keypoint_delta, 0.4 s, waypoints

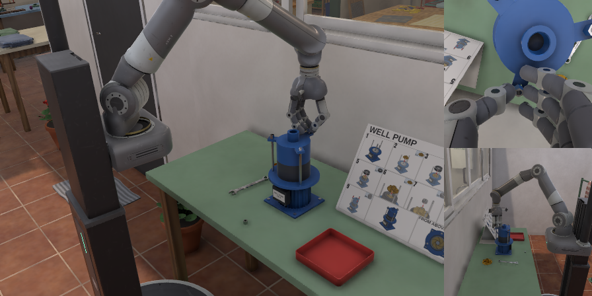R 238 627 1350, 0 100 -1, -80 0 60, 9, tips 0 -16 175, 30 11 176, 0 17 178, -30 13 177. Camera 891, -4 45 89, 100 8 0

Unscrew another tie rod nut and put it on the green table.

R500494501494500508504500492t500505498i500500500m500495498r500500500
